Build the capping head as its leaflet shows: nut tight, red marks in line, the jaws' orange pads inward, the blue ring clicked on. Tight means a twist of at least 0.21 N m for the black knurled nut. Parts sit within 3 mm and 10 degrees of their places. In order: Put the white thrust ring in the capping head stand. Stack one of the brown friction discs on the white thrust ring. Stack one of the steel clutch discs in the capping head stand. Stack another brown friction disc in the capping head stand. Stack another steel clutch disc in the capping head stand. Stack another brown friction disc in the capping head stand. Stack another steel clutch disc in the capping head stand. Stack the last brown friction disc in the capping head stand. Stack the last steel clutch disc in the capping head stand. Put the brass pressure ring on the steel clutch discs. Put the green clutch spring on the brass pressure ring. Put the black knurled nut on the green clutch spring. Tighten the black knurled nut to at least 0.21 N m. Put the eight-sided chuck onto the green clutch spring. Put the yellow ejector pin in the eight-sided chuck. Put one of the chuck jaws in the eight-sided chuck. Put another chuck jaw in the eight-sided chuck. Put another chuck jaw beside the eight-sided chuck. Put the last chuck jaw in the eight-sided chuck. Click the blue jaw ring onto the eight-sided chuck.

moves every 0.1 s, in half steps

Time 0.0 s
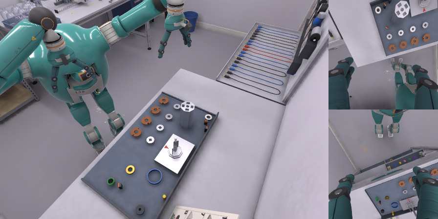C548 R405617394500600501581500559126t500425646i512574647m488574647e352593353 L505606430500600499419500441126t500575645i512426647m488426647e493582496

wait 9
Rt500501500i500499500m500499500
R500496500t500509500i500491500m500491500
R500492500t500512500i500488500m500488500e492486503
Rt500511500i500489500m500489500e492486503
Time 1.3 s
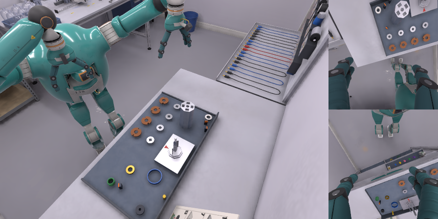C548 R405616394500600501581500559111t500435646i512563647m488563647e351591354 L505606430500600499419500441126t500575645i512426647m488426647e493582496

Rt500508499i500490499m500490499
Rt500506500i500489500m500489500
Rt500506500i500489500m500489500
Rt500506500i500488500m500488500
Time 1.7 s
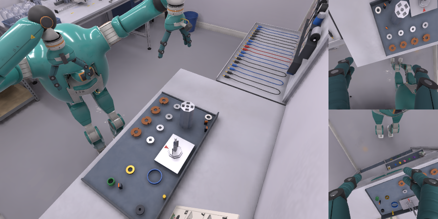C548 R405616394500600501581500559091t500443646i512551647m488551647e351591354 L505606430500600499419500441126t500575645i512426647m488426647e493582496

Rt500507500i500496500m500496500
Rt500508500i500496500m500496500 B503503504
Rt500508500i500497500m500497500 B510509511
Rt500501500i500495500m500495500 B517515519
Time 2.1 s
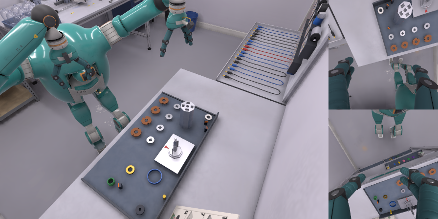C548 R409616394500600501579499561076t500452646i512545647m488545647e355591353 L508605433501600499421500439126t500575645i512426647m488426647e495582497

Ri500498500m500498500 B523522527
Rt500503500 B529527534
Rt500506500i500496500m500496500 B533531539
Rt500514499i500490499m500490499 B536534542
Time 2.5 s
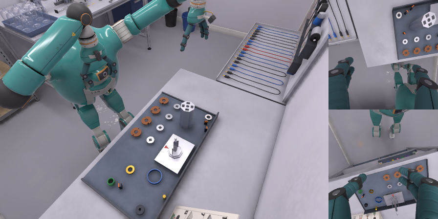C548 R436616397500600501572499569070t500455646i512542647m488542647e383591350 L530606446500600499428500431126t500575645i512426647m488426647e509582507

Rt500500499i500500499m500500499 B537536543
Rt500498500i500504500m500504500 B537536543
B536534543
B532531539
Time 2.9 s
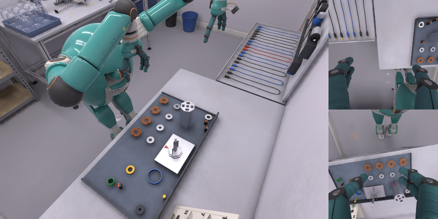C548 R469616404499600501563500578071t500455646i512543647m488543647e422591351 L556606465500600499437499422126t500575645i512426647m488426647e526582523

B528527534
B523522527
B517516520
B510509512
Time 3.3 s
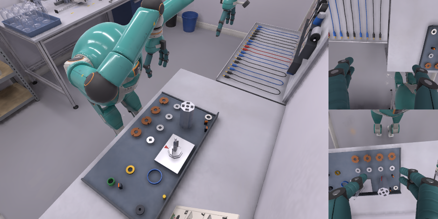C548 R487616410499600501557500582071t500455646i512543647m488543647e447591354 L569606477500600499443499418126t500575645i512426647m488426647e535582535

hold
hold
hold
hold
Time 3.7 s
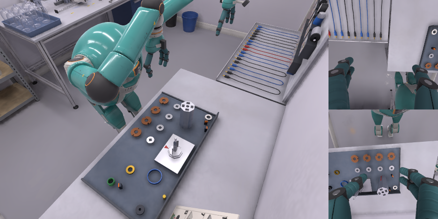C548 R486616410500600501557499582071t500455646i512543647m488543647e449591354 L568606477500600499444500417126t500575645i512426647m488426647e536582536

hold
E496501
E477505
E446512
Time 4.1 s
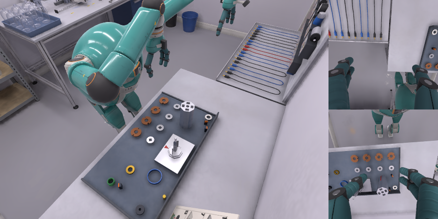C548 R486616410500600501557500582071t500455646i512543647m488543647e449591354 L568606477500600499444500417126t500575645i512426647m488426647e536582536

E412519
E387524
E377526
E384525
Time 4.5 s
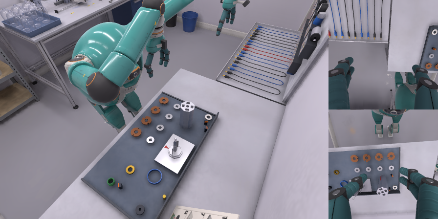C548 R486616410500600501557500582071t500455646i512543647m488543647e449591354 L569606477500600499444500417126t500575645i512426647m488426647e536582536

E408520
E443512
hold
hold
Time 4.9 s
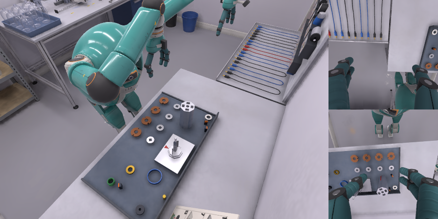C548 R486616410500600501557500582071t500455646i512543647m488543647e449591354 L569606477500600499444500417126t500575645i512426647m488426647e536582536

hold
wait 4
R502500501
R507502504501502498500
R515506506503502495500
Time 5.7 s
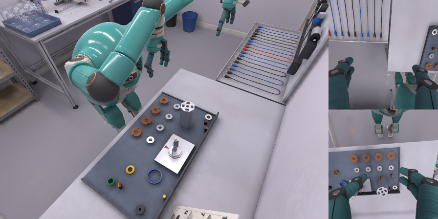C548 R487616410500600501557499582071t500455646i512543647m488543647e449591355 L569606477500600499444500417126t500575645i512426647m488426647e536582536

R525508508505502494500e500500500
R534510513506504492500e502500501
R542510515506506488500e505502503
R550514517508506484500e505502503
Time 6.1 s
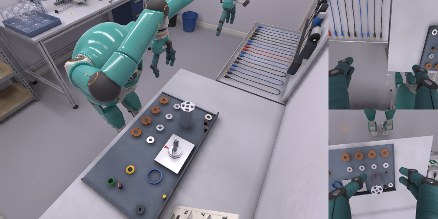C548 R494618413507600505559492580071t500455646i512543647m488543647e450591355 L569606477500600499444500417126t500575645i512426647m488426647e536582536

R559516517509506482500e504498505
R568516517510506480500e507504504
R575516516510506476500e509506505
R583516514509506473500e507504504
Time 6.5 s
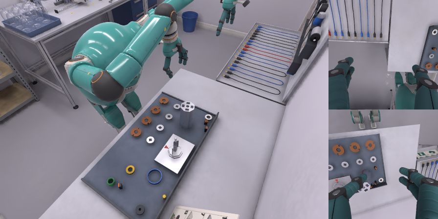C548 R509622417522597512561477576071t500455646i512543647m488543647e452592356 L569606477500600499444500417126t500575645i512426647m488426647e536582536

R588514512509506471500e508500506
R596512510508504468500e510502507
R599512504507502465500e509506505
R603508502505500460500e509506505
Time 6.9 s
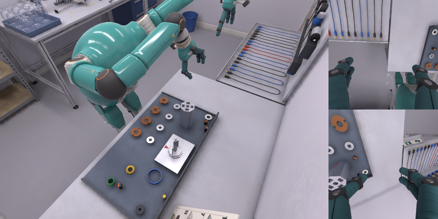C548 R530624419543589516556460573071t500455646i512544647m488544647e454592358 L569606478500600499444500417126t500575645i512426647m488426647e536582536

R604504500502498458500e508502506
R604502500498496456500e511506508
R600498498497492453500e510504507
R596496498493486453500e508504506
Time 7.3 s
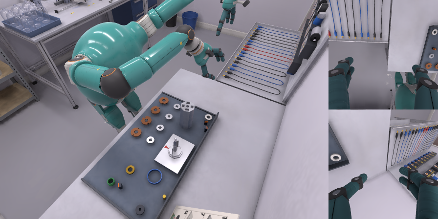C548 R553625419568571518538445574071t500455646i512544647m488544647e457593360 L569606478500600499444500417126t500575645i512426647m488426647e536582536

R589492499489482452500e511506508
R577492504486478452500e510506507
R565494509485474456500e511508508
R554498517480468456500e515510510
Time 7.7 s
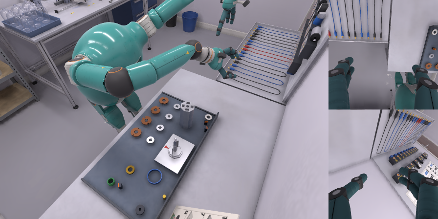C548 R571623420585547525506445583071t500455646i512544647m488544647e460594363 L569606477500600499444500417126t500575645i512426647m488426647e536582536

R543506522477464457500e514506512
R526512527475460462500e512506511
R511514531475456466500e508508506
R501498528482456466500
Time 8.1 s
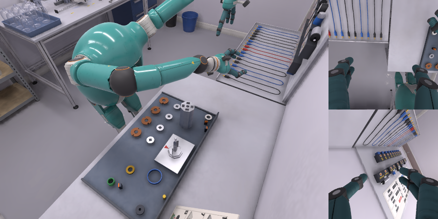C548 R577624426585528544466465587071t500455646i512544647m488544647e462595365 L569606477500600499444500417126t500575645i512426647m488426647e536582536

R493476519485456463500e500510496
R491462504479460462500e496502495
R490464493470466466500e496496498
R487480486462470473500e497490501
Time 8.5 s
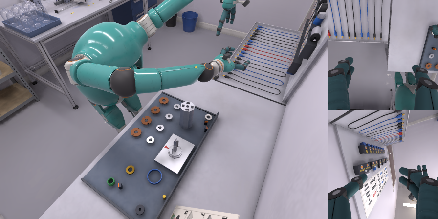C548 R575617428574515565435492576071t500455646i512544647m488544647e462596365 L569606477500600499444500417126t500575645i512426647m488426647e536582536

R484498483459474479500e496494498
R483508480456474484500e496494500
R481524484452470488500e502490510
R476530494446464492500e509484521
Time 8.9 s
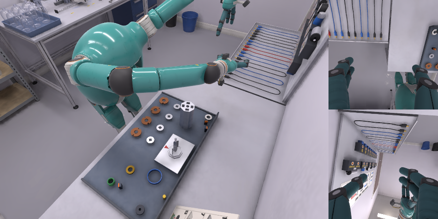C548 R571620425562529572422524558071t500455646i512544647m488544647e462594365 L569606477500600499444500417126t500575645i512426647m488426647e536582536

R471542503439458495500e516482533
R469550499439458500500e521484538
R467550490441460505500e520486540
R468542474442466508500e519486537
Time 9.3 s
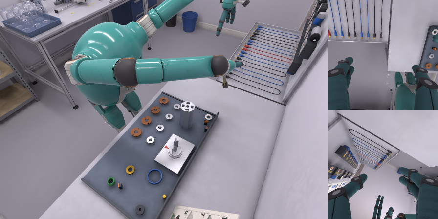C548 R564630424540561568410542516071t500455646i512544647m488544647e466591373 L569606477500600499444500417126t500575645i512426647m488426647e536582536

R468536463445470510500
R469528455449474512500
R471522451450478514500
R473512448453484516500e514490534
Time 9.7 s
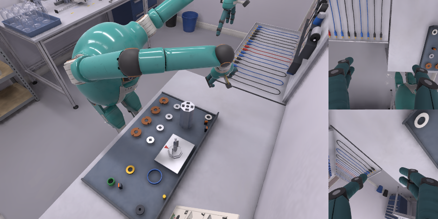C548 R556638413522587545408533481071t500455646i512544647m488544647e469587380 L569606477500600499444500417126t500575645i512426647m488426647e536582536

R473504448458488516500e511496526
R475500449462490516500
R478494455466492514500
R480490460469494511500
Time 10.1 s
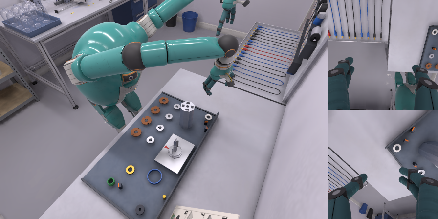C548 R551638402509598519407515467071t500455646i512544647m488544647e471586386 L569606477500600499444500417126t500575645i512426647m488426647e536582536

R482488466474496511500
R483488471479498509500e507500513
R487490477485500508500
R491494482488500505500
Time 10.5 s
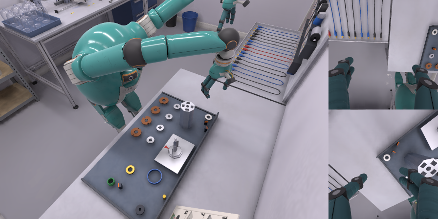C548 R547635395502600504407503464071t500455646i512544647m488544647e471585389 L569606477500600499444500417126t500575645i512426647m488426647e536582536

R495494488491500504500
hold
hold
hold
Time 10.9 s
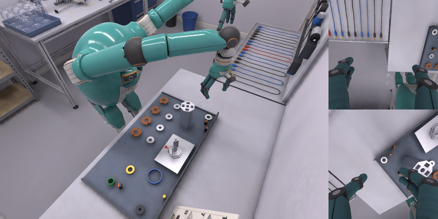C548 R546635393500600500407500464071t500455646i512544647m488544647e472585390 L569606477500600499444500417126t500575645i512426647m488426647e536582536

R498502487498490504500t500499500i500502500m500501500
R495508475496478507500
R495524466494462512500i500501500
R497542462489446517500m500501500
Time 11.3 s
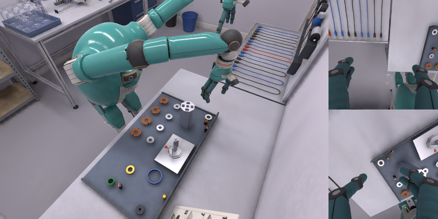C548 R545637388495600497414494449073t500454646i512545647m488544647e474589391 L568606477500600499444500417126t500575645i512426647m488426647e536582536

R497552471484438519500
R498554483482436518500
R498554490478436516500
R498556495477436513500
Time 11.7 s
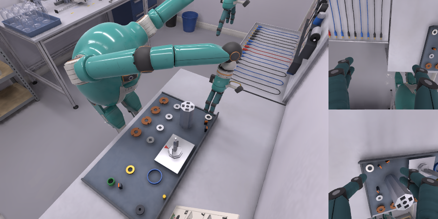C548 R545649383487597479449476418073t500454646i512545647m488545647e477595393 L569606477500600499444500417126t500575645i512426647m488426647e536582536

R499560497477436509500
R498562499477440506500
R498550504482454504500
R499534502490472502500
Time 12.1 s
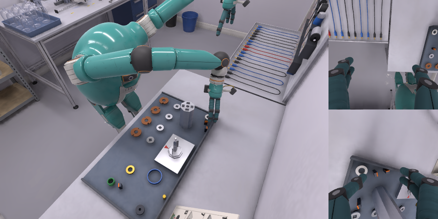C548 R544661382495591460489460409073t500454646i512545647m488545647e476592391 L568606477500600499444500417126t500575645i512426647m488426647e536582536

R500518500496486500500
R500508500
hold
hold
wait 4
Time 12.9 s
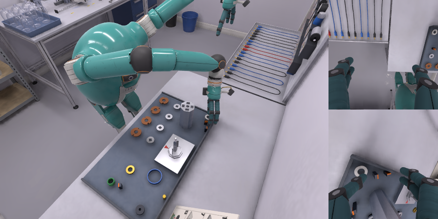C548 R544663382497591458494458410073t500454646i512545647m488545647e475592390 L569606477500600499444500417126t500575645i512426647m488426647e536582536

hold
R498500499
hold
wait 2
R502504501
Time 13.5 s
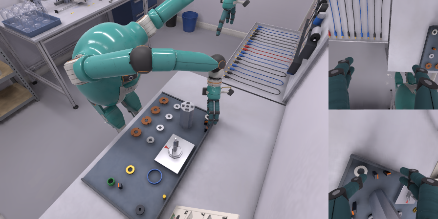C548 R544663382497591458494458410073t500454646i512545647m488545647e475592390 L569606477500600499444500417126t500575645i512426647m488426647e536582536

R502512501
R502522501
R502528501
R502526501
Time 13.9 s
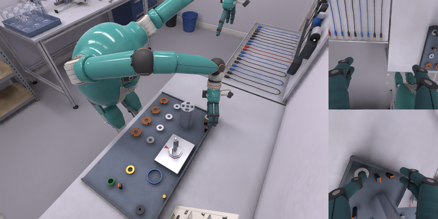C548 R545668383497591458494458410073t500454646i512545647m488545647e476594390 L569606477500600499444500417126t500575645i512426647m488426647e536582536

R500518500
R500508500
hold
hold
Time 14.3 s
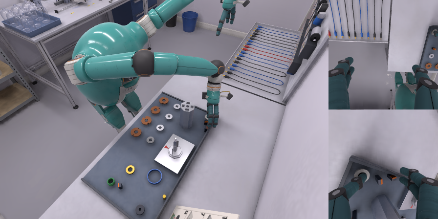C548 R545670383497591458494458410073t500454646i512545647m488545647e477596390 L569606477500600499444500417126t500575645i512426647m488426647e536582536

R494500503
R486500509e496484500
R479500514e492478498
R472500519e489476494
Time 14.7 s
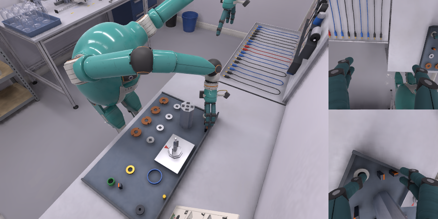C548 R541670385497591458494458410073t500454646i512545647m488545647e475593389 L569606477500600499444500417126t500575645i512426647m488426647e536582536

R469502520e488476494
R469500520
R469500520
R470500518
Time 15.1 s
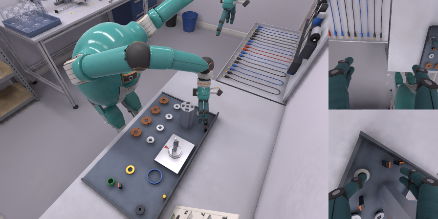C548 R534670389498591458494457410073t500454646i512545647m488545647e473588388 L569606477500600499444500417126t500575645i512426647m488426647e536582536

R476500515
R485500512
hold
R499498502
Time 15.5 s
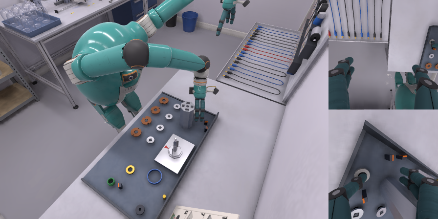C548 R532670391497591458494457410073t500454646i512545647m488545647e471585388 L569606477500600499444500417126t500575645i512426647m488426647e536582536

R500488500
R500476500
R500470500
R500472500
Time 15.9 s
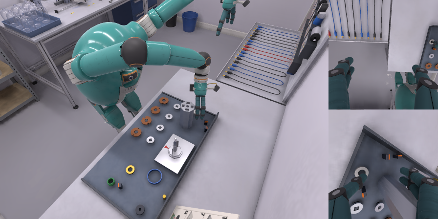C548 R532665391497591458494458410073t500454646i512545647m488545647e470583387 L568606477500600499444500417126t500575645i512426647m488426647e536582536

R500484500
R500494500
hold
hold
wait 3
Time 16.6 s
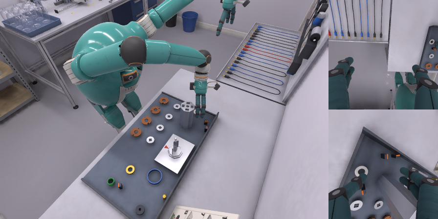C548 R532663391497591458494458410073t500454646i512545647m488545647e470582387 L569606477500600499444500417126t500575645i512426647m488426647e536582536

R499500511507486499500t500506493i500492490m500492490
R501500521515468501500t500510488i500488485m500488485
R500502525521454502500t500512485i500488486m500489486
R501508528525444504500t500510492i500499500m500501500
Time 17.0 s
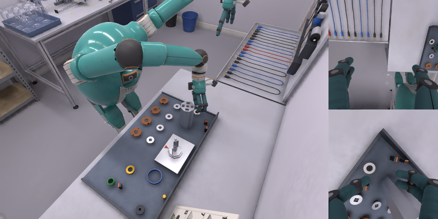C548 R532664396506595470519469407049t500466633i512532633m488532633e467582382 L568606477500600499444499417126t500575645i512426647m488426647e536582536

R501512523526440507500t500505500i500498502m500498502e483514455
R501516519527440509500t500496503i500497497m500497497e488524458
R502522514525440513500t500496499i500498494m500497494
R503528508522442514500t500500496i500499496m500498496
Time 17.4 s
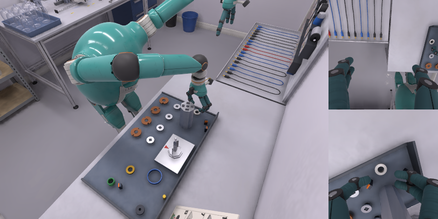C548 R532668400506599492561490421047t500466633i512530631m488530631e465587373 L568606477500600499444500417126t500575645i512426647m488426647e536582536

R504528502518450514500t500504496m500500498
R502526501511460513500t500509495i500495498m500494498
R502516501505478507500t500499501i500499500m500499500
R500506500t500499500
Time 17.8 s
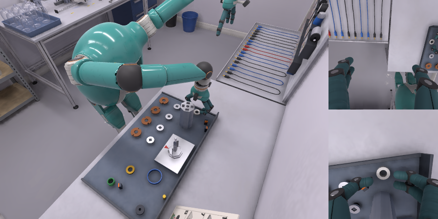C548 R532673401500600500578500438041t500470630i512528630m488528630e467595370 L569606477500600499444500417126t500575645i512426647m488426647e536582536

hold
hold
hold
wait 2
R500506500
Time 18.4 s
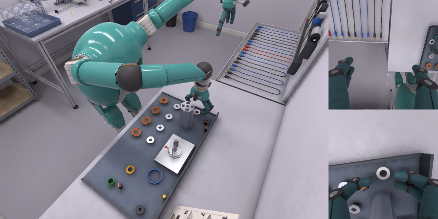C548 R532673401500600500578500437043t500469629i512529631m488529631e467595370 L569606477500600499444500417126t500575645i512426647m488426647e536582536

R499514502
R499526502
R499532502
R500528500
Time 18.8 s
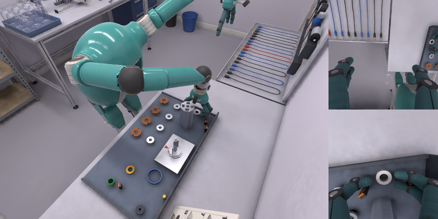C548 R532679401500600500578500437043t500469629i512529631m488529631e467598370 L569606477500600499444500417126t500575645i512426647m488426647e536582536

R500520500
R500510500
hold
hold
Rt500505500i500496500m500496500
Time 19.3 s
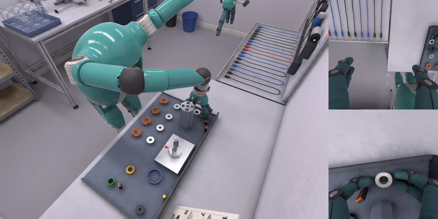C548 R532680401500600500578500437043t500469629i512529630m488529630e468599370 L568606477500600499444500417126t500575645i512426647m488426647e536582536

Rt500512500i500489500m500489500
Rt500503500i500498500m500498500
Rt500504499i500497499m500497499
Rt500504497i500497498m500497498
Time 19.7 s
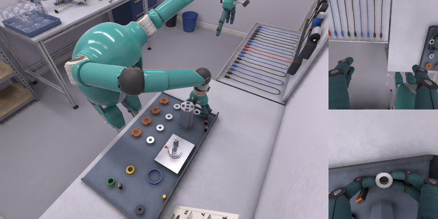C548 R532680401500600500578500437030t500476629i512524630m488523630e468599370 L568606477500600499444500417126t500575645i512426647m488426647e536582536

Rt500505498
Ri500496499
Rt500504499i500496499m500496499
hold
